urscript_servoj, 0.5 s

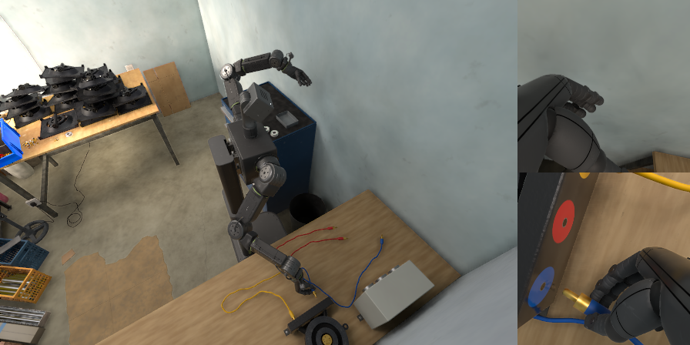R joints -45 8 68 109 46 -69 136, 87 -614 58, 77 -35 -54, -60 -7 -80, 10, tips 13 26 105, 20 49 104, 7 49 105, -8 36 47, -18 35 43. L joints -1 111 35 117 118 -58 97, 442 226 560, 20 -82 -54, -83 -43 35, 81, tips 13 10 103, 18 -89 104, 3 -89 105, -11 -90 102, -24 -88 86. Torso joints 810. Base. Camera -153 -851 1296, 16 62 -77, 94 -34 -8
servoj([-0.7923, 0.1483, 1.1881, 1.8943, 0.8032, -1.2111, 2.3719]) # right
rq_move(223) # right
set_thumb([0.013, 0.026, 0.105]) # right
set_index([0.020, 0.049, 0.104]) # right
set_middle([0.007, 0.049, 0.105]) # right
set_ring([-0.008, 0.036, 0.047]) # right
set_little([-0.018, 0.035, 0.043]) # right
servoj([-0.0153, 1.9434, 0.6122, 2.0457, 2.0599, -1.0102, 1.6953]) # left
rq_move(0) # left
set_thumb([0.013, 0.010, 0.103]) # left
set_index([0.018, -0.089, 0.104]) # left
set_middle([0.003, -0.089, 0.105]) # left
set_ring([-0.011, -0.090, 0.102]) # left
set_little([-0.024, -0.088, 0.086]) # left
set_torso([0.810])
set_base([0.000, 0.000, 0.0000])

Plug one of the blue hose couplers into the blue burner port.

servoj([-0.7794, 0.1529, 1.1929, 1.8772, 0.8008, -1.2113, 2.3872]) # right
rq_move(255) # right
set_thumb([0.014, 0.049, 0.096]) # right
set_index([0.018, 0.039, 0.100]) # right
set_middle([0.005, 0.039, 0.100]) # right
set_ring([-0.008, 0.037, 0.047]) # right
set_little([-0.018, 0.035, 0.042]) # right
set_base([0.000, 0.000, 0.0001])
